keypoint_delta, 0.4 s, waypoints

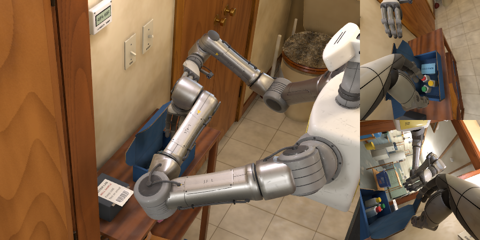R 54 1205 1641, -59 56 -59, 22 -59 -78, 45, tips 14 21 134, 25 81 135, 6 81 135, -12 82 131. L 54 1214 1414, -12 95 -29, 10 -28 -96, 45, tips 14 -20 134, 24 -82 135, 7 -81 135, -11 -82 131. Base. Camera 1426, 3 62 78, 100 -5 0

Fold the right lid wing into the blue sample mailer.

R499497496493506528514532509t500500500i500500500m500500500r500500500 L486497469434497521490500523t500500500i500500500m500500500r500500500 B500500500
